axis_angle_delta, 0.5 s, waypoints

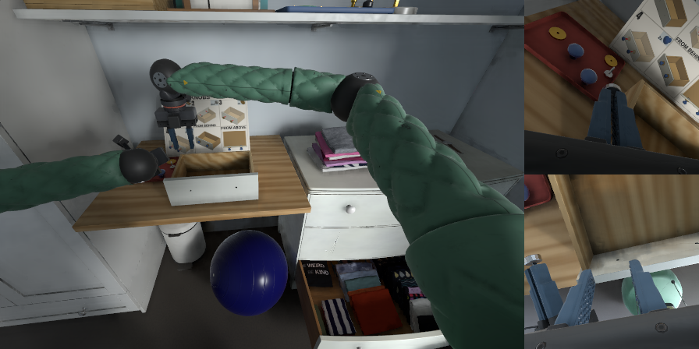R 813 64 214, 0 0 -100, -15 -99 0, 40. L 828 171 160, 89 5 -45, 20 -93 30, 4. Base. Camera 149 -21 532, 78 -22 -58, -27 -96 0

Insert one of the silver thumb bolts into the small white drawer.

right position: 0.0 0.0 0.0
left position: -5.8 -5.0 1.2; rotation: 0.52 -0.72 -0.46 22.9; gripper: 0.0
